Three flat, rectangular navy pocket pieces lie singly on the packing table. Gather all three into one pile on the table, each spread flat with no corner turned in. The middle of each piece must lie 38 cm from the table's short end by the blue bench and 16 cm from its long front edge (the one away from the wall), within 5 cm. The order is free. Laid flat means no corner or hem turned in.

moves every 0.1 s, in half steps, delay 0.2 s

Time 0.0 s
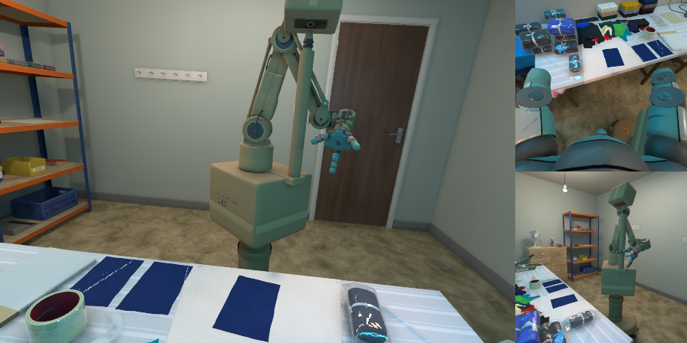C515 R570541471462548421431542559133t500420620i570540620m430540620e523443528

hold
R500504500
R500516500e500516500
R500530500e497532501
R500544500e500544500
R498552499e512546498
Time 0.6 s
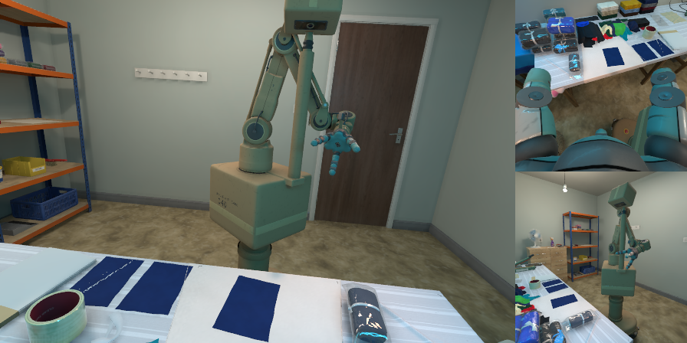C515 R570544471462548421431542559133t500420620i570540620m430540620e524444527

R500548500e507544499
R500542500e503542499
R499540502e497542501
R500542500e500542500
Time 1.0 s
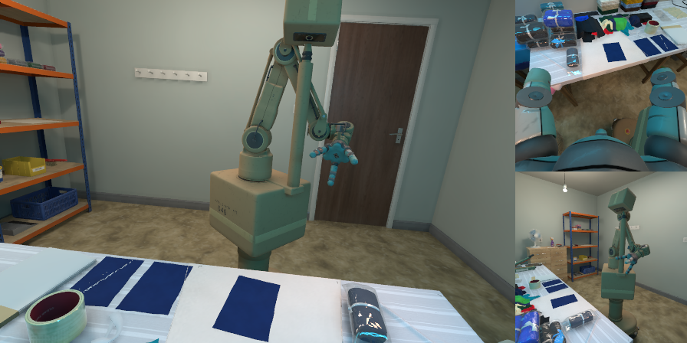C515 R570554471462548421431542559133t500420620i570540620m430540620e526454527

R500540500e498540499
R500538500e497540501
R500534500e490540503
R500522500e483534504
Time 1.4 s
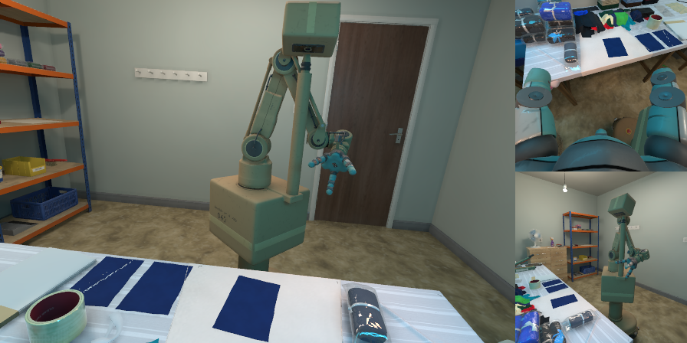C515 R570563471462548421431542559133t500420620i570540620m430540620e526462527

hold
hold
hold
R500502500
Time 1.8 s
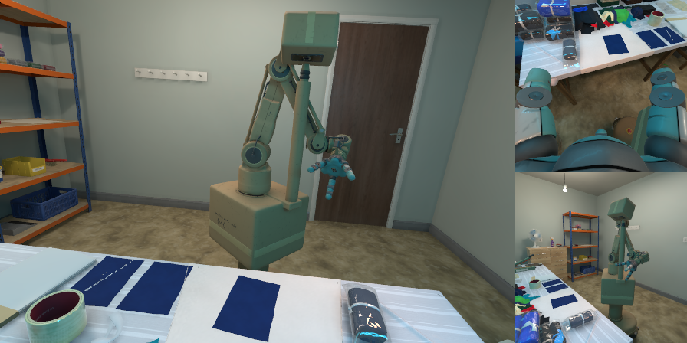C515 R570567471462548421431542559133t500420620i570540620m430540620e523469528

hold
R500500504503500499500t500502500i498499500m502499500
R507496516506498496500t500506500i495497500m505497500
R511492532512498492500t500509500i492496500m508496500
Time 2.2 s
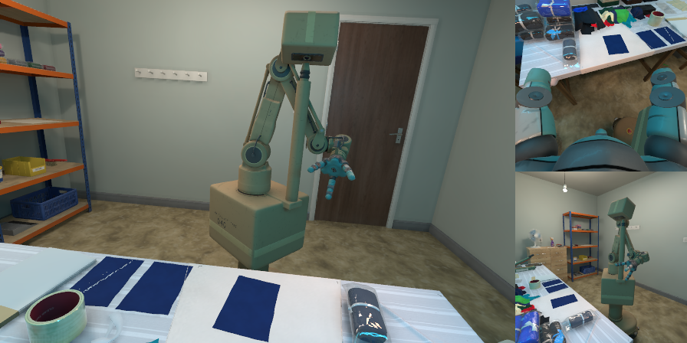C515 R570567471462549421431542559133t500420620i569540620m431540620e523469528

R516484556522496487500t500511500i491495500m509495500
R518476574528496483500t500511499i491495499m509495499
R517464593534496479500t500511499i491495499m509495499
R512454604539498479500t500511499i491495499m509495499
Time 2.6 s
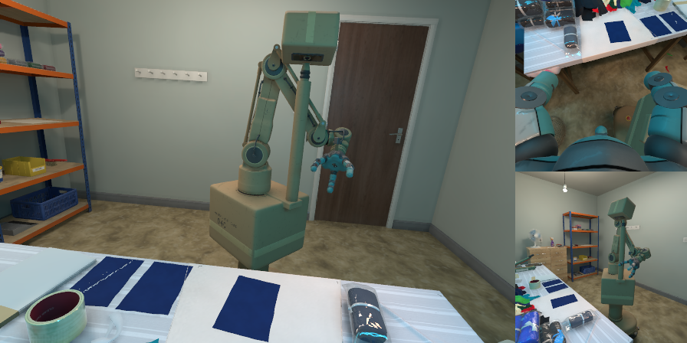C515 R573565480468560427433540562119t500430620i561535620m439535620e515467530

R502446608539500479500t500511500i491495500m509495500
R494442607536502480500t500511500i490494500m510494500
R482434603534506479500t500512500i489494500m511494500
R475430595533508481500t500512500i490494500m510494500
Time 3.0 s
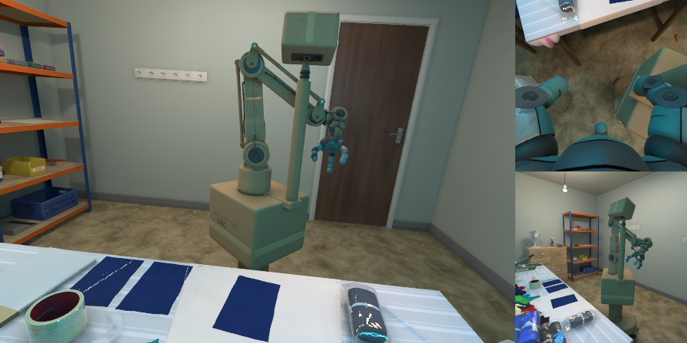C515 R575554502480581445438533571095t500443619i551529619m449529619e492467532

R462426588532512480500t500512500i490494500m510494500
R455420581531518482500t500503500i496498500m504498500
R444416570528524483500i499500500m501500500
R437416561528530485500t500501500i499499500m501499500
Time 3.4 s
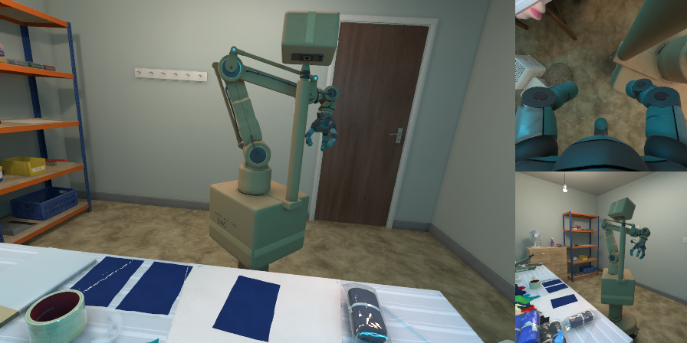C515 R569539522490593466447524582070t500457619i540523620m460523620e471472528

R427418548525536486500t500504500i496498500m504498500
R420420537522540489500t500508498i490494497m510494497
R418426523520544493500t500500501i499500500m501500500
R418432510517548496500t500500501i499499500m501499500
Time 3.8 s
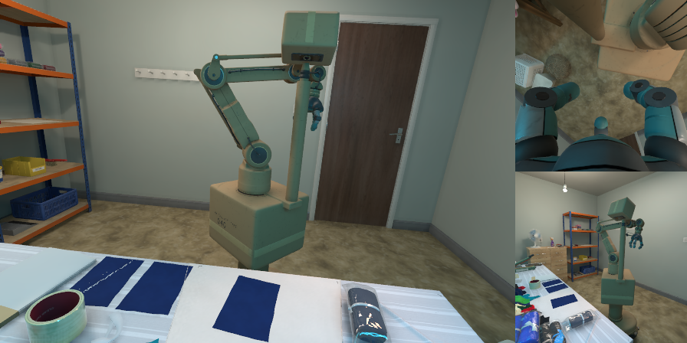C515 R556521534495599485470513595065t500458619i538522620m462522620e454481523

R422440501514550497500t500498501
R426446492512550498500t500501500
R431452485509550499500
R435456480506550500500
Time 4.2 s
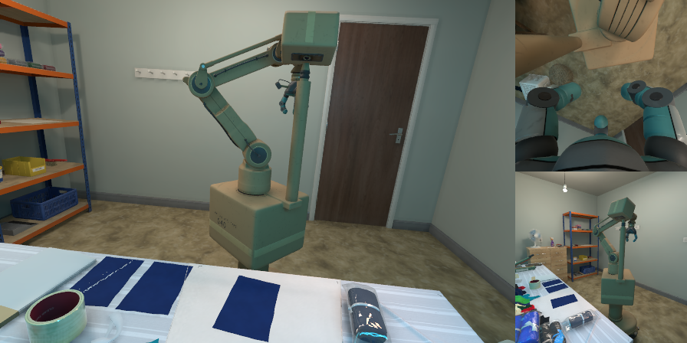C515 R539507536496600498505502600061t500459620i535520619m465520619e443489522

R441462474504550500500
R448468473503548499500
R457474474501544498500
R466478471499540497500
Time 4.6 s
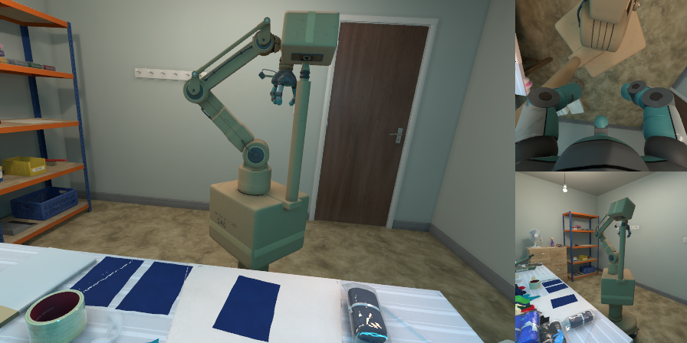C515 R525498532498600504541497591060t500460620i535520619m465520619e436495534

R475484471496536499500
R479488472496532499500
R480490470496532499500
R481492473496532500500
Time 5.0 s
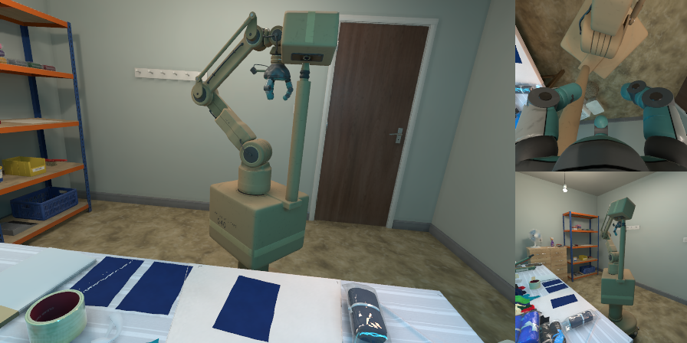C515 R518494526501600503565497576060t500460620i535520619m465520619e439498559

R481494471496532500500
R481496467496534500500
R482498465496538500500
R483502457495542502500
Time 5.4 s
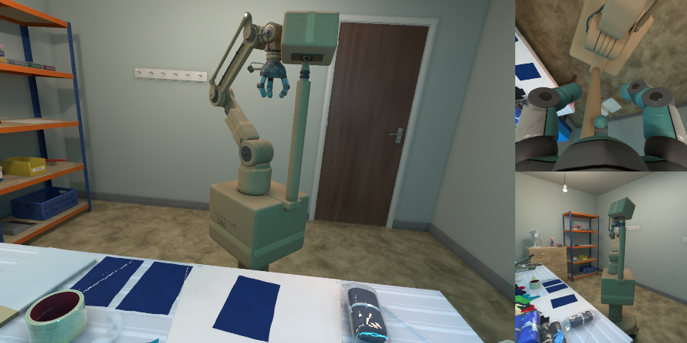C515 R514493520503600501581497558060t500460620i535520619m465520619e455498582

R485510446495546502500
R482516437493548501500
R482524426491548501500
R483532418491548501500
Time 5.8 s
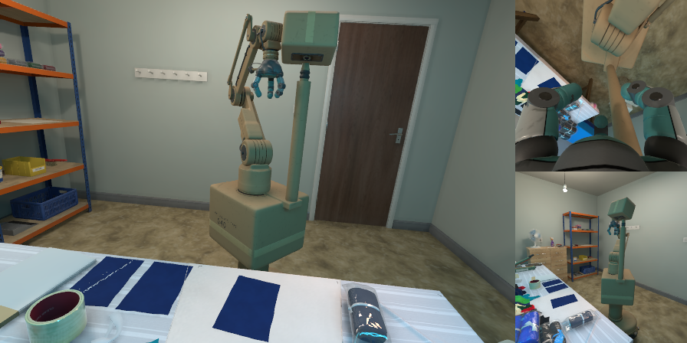C515 R510494511502600497596499529060t500460620i535520619m465520619e478496594

R485540408489548500500
R488546400489548500500
R491552395488548497500
R492558391488548497500
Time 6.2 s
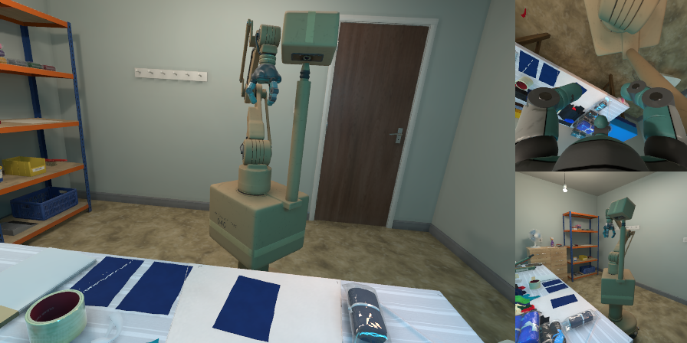C515 R506501493500600490600500494060t500460620i535520619m465520619e494492595

R496562393489548496500
R499564394489546496500
R503568396489544496500
R504570398490544494500
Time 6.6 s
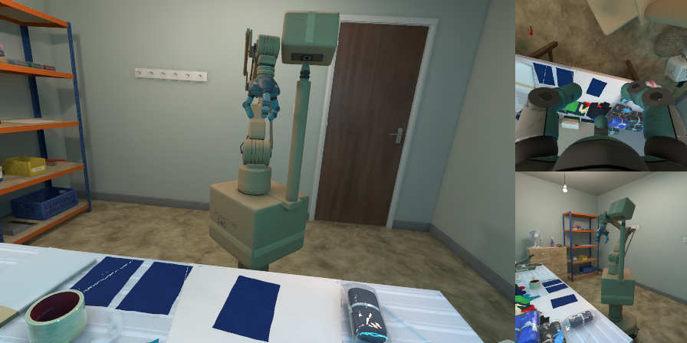C515 R504514470498599484591496460060t500460620i535520619m465520619e499484586

R505574401490544492500
R506576403490544492500
R508580406493542491500
R507582408494542489500
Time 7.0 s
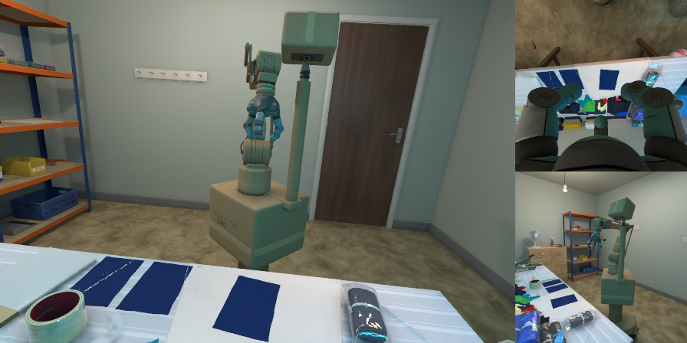C515 R504529449496598478573488433060t500460620i535520619m465520619e500476572

R506586410494544489500
R505588413495542491500
R503590417495540491500
R502590419496540490500
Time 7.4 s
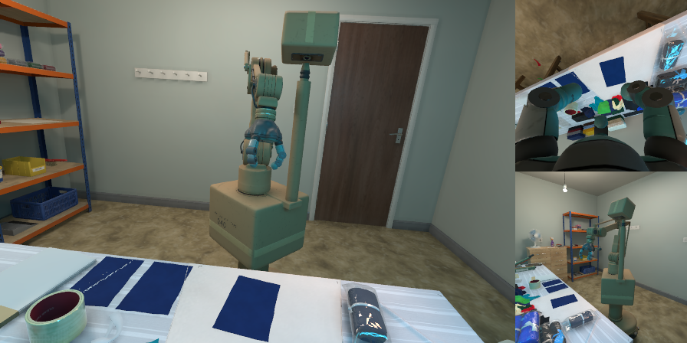C515 R505547429496597476547480414060t500460620i535520619m465520619e501468550

R502590421496538490500
R500590420497538490500
R499592422497536492500
R499592422495534491500
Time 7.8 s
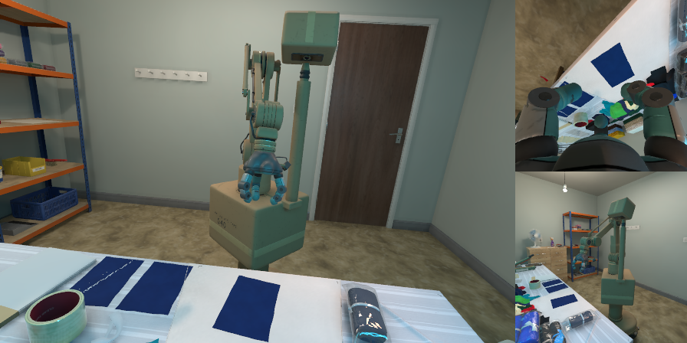C515 R505567412495596474518475405060t500460620i535520619m465520619e503467524

R499590426495532491500
R500588429494530493500
R499576437495526496500
R500560451495520496500
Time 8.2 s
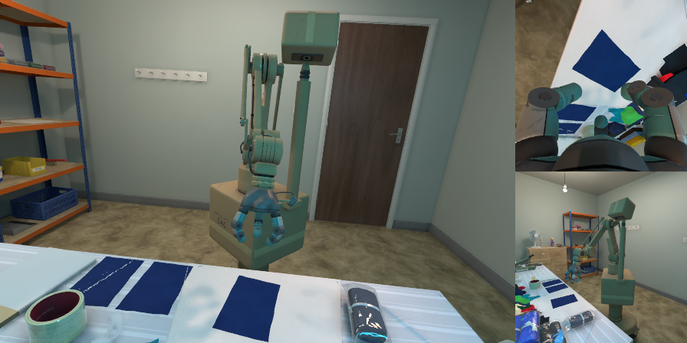C515 R504587395494596472492472404060t500460620i535520619m465520619e504473497

R499544465497514497500
R500528478499508497500
R499510491499504497500
hold
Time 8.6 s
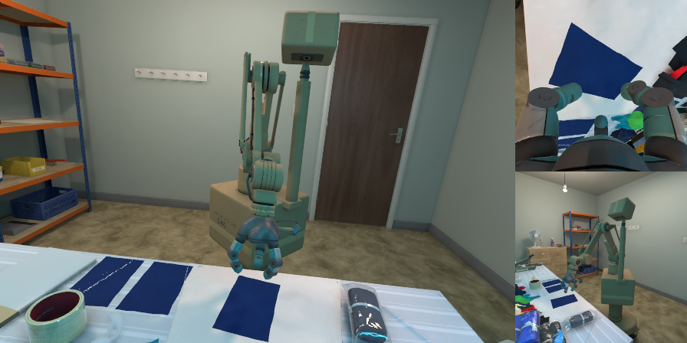C515 R504600385492595471478470407060t500460620i535520619m465520619e505482480

R499498502
hold
R500502500502500501500
R501506498504500500500
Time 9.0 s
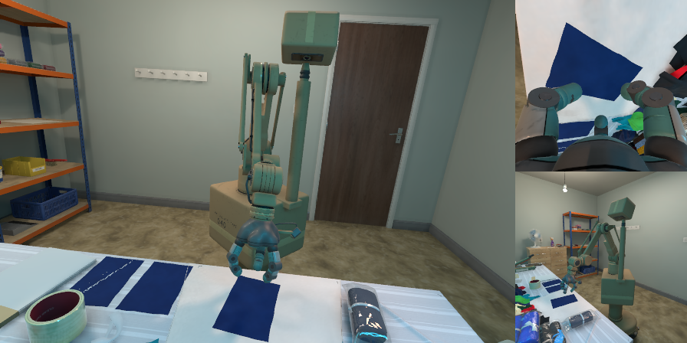C515 R504601385493595470477469408060t500460620i535520619m465520619e505483479

R499514497512500498500
R498524495519500497500
R497530492522500494500
R497532492524500494500
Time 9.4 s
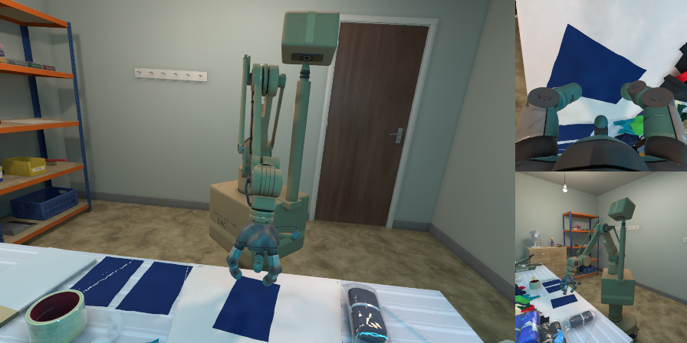C515 R504603384494597476477475406060t500460620i535520619m465520619e505485477

R496530494524500494500
R496530494522500494500
R495528496519500495500
R497528497512500498500
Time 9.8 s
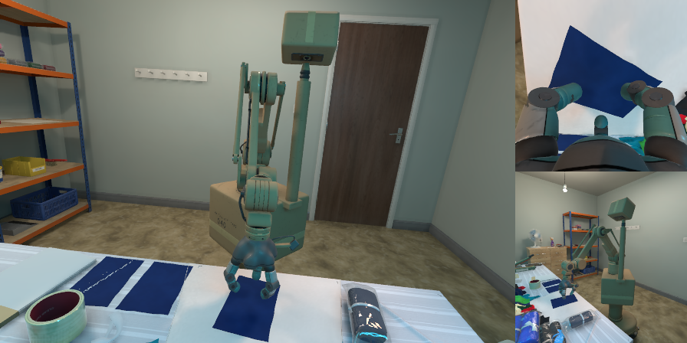C515 R503610383498600493476492403060t500460620i535520619m465520619e503492469

R501528498504500500500
R500526500
R503520499
R515512495500498500500t500499500
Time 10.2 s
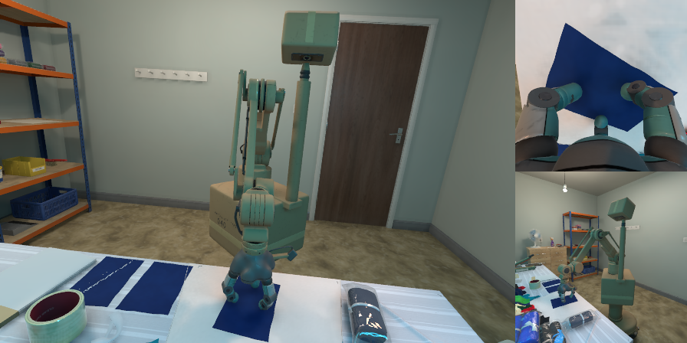C515 R503616382500600500476500403060t500460620i535520619m465520619e503498463

R530512490500496500500
R548512483500494500500
R560512479498492499500
R568512476498490499500i502501502m501499501
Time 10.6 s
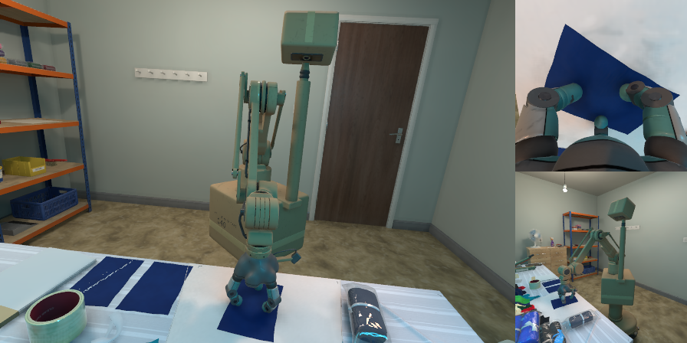C515 R506617381499600501478501403059t500460619i533519619m464521619e504500462

R571510474499490497500i503502502
R572510475499490497500t500498501
R572512475499490497500i505503502
R567512477499492497500
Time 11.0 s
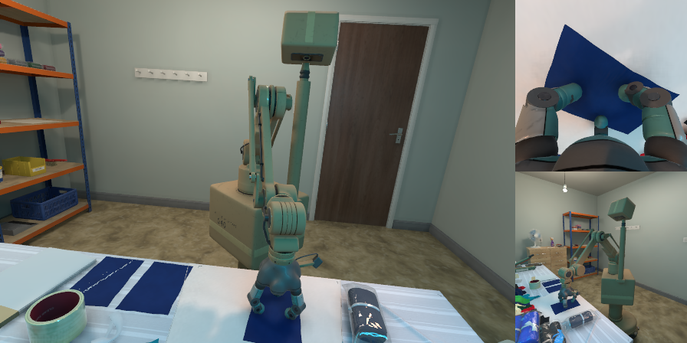C515 R520617376499600501484501401058t500460619i532519619m465520619e510503460

R558512478499492497500t500499501
R545512484i506503502m501500501
R532512489498496499500i506504502
R517512494i507504502
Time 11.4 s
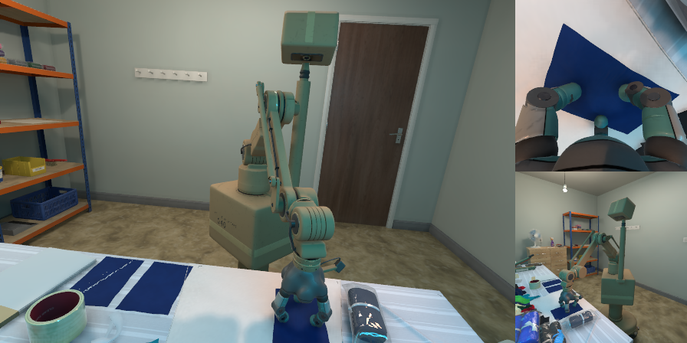C515 R532617372499600501490501400058t500459620i533519619m465520619e516506458

Rm500500501
hold
Ri506504502m500500501
R503508497
R501492498494500498500
R493470501490500498500
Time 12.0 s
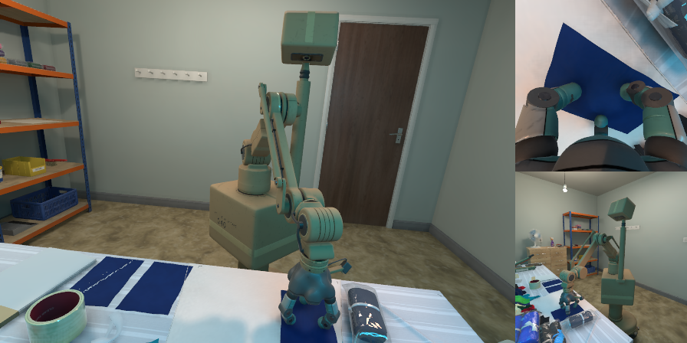C515 R535617371499600500491500400060t500459620i535520619m465520620e518507457

R477440508485500500500t500501500i501500501
R461426512482500501500i497498499m500500499
R437438518484500502500
R417458525487500501500i496498498
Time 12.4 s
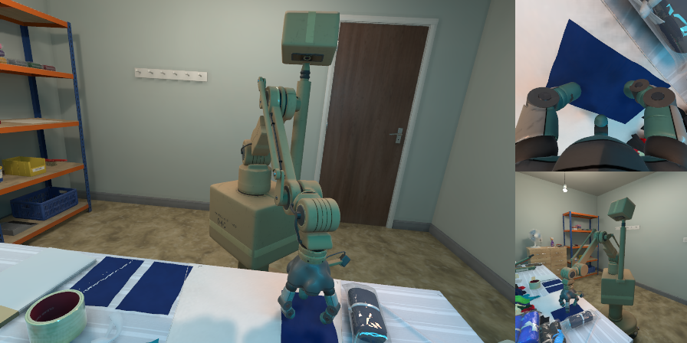C515 R533610372500600494492494401064t500459620i539523621m465520621e516501462

R405480528491500501500i498499499
R400494529493500501500
R401500527493500501500
R400500529494500500500
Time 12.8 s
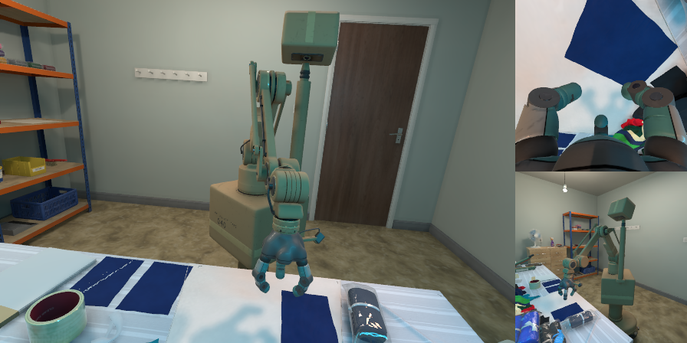C515 R516601377499599484492484402060t500460620i536521620m465520620e508490471

R399502531494500500500
R400502529493500501500
R400500529495500502500
R400500529495502502500
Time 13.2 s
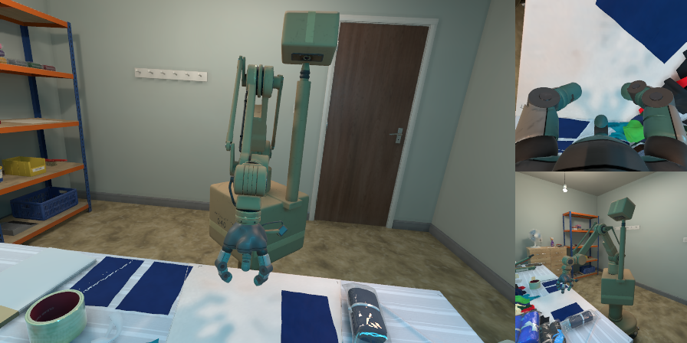C515 R495601383499598479492479403060t500460620i536521619m465520620e500486476

R400500529493502501500
R402500530493500501500
R402500530495500502500
R403502528495500502500
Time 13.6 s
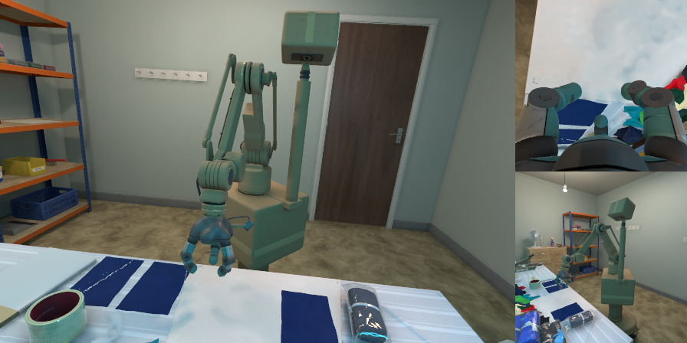C515 R473601389498597474492474404060t500460620i536521619m465520620e491484480

R407504527496500500500
R417506525496500500500
R439508517
R463506511
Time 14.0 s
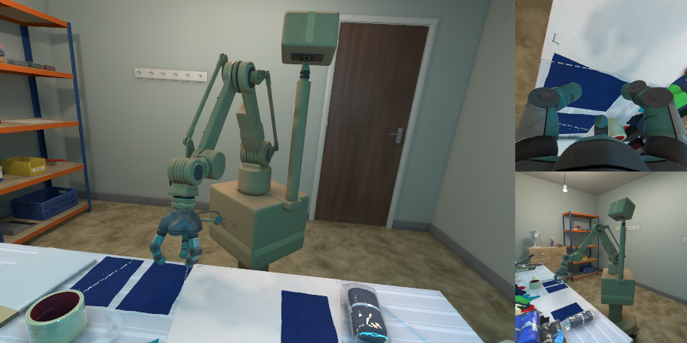C515 R453602396498595470492470405060t500460620i536521619m465520620e483483483

R485504505
hold
R500500500
hold
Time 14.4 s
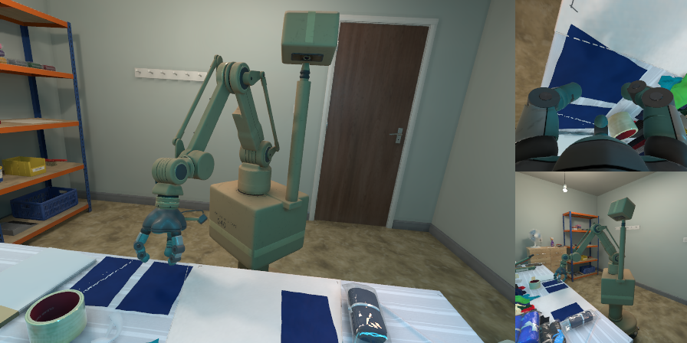C515 R444603398498595469492469405060t500460620i536521619m465520620e478484483

R500500500502500501500
R501504498506500500500
R500512494512500498500
R499518491518500499500
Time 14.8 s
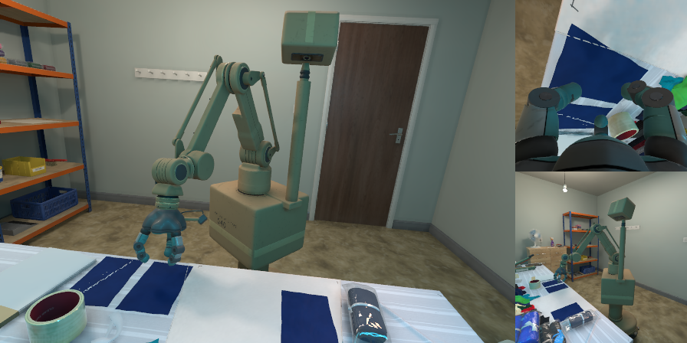C515 R444603398497595470492470405060t500460620i536521619m465520620e478484483

R498522488522498498500
R498524488524498499500
R500524489524498499500
R499522491522498498500
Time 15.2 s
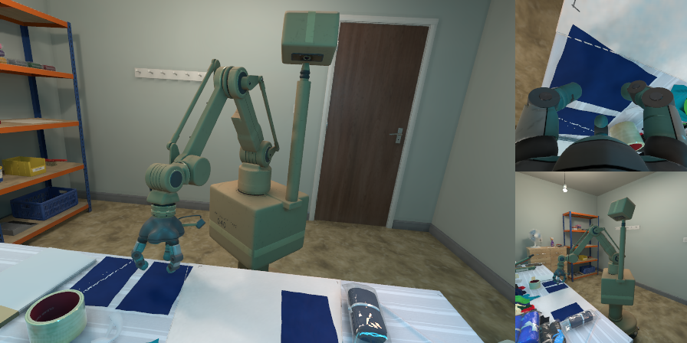C515 R443608396499599484493484402060t500460620i536521619m465520620e477489478

R499522493520498499500
R498526495513500501500
R501526496504500500500
R501526498
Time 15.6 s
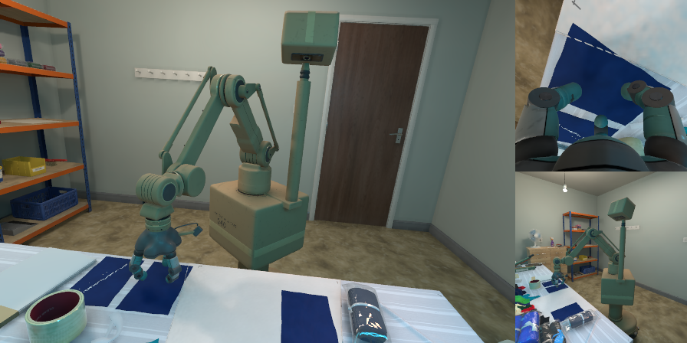C515 R443613395500600499494499400060t500460620i536521619m465520620e476495471

R501520503500500500500
R502512512
R501510520t500499500
R501510529500502500500
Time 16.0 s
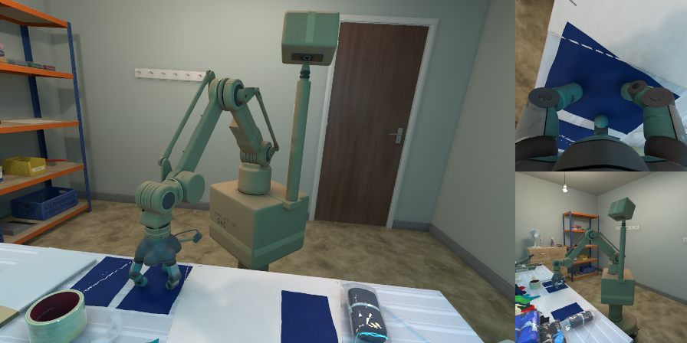C515 R443617395500600500494500400059t500461619i535520619m465520619e475499468

R502510533500504500500t500496501i500500501
R503510531t500495501
R502510522i500500501m499501501
R499510513t500494501
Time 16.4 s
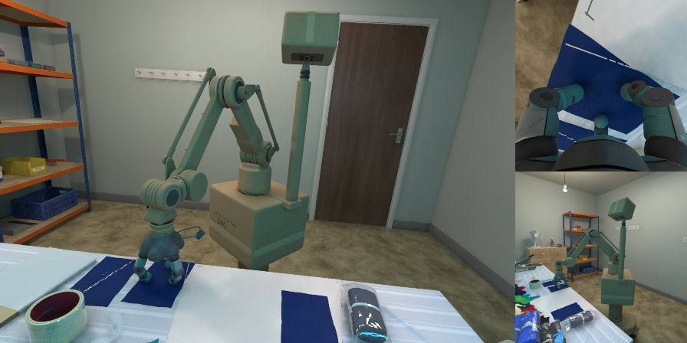C515 R444617400500600500492500400058t500463619i535520619m466520619e475497470

hold
Rt500495502
Rt500495502i500500501
R499506504t500498501i499499500m501500500
R499494504498500499500t500502500i495497499m505497499
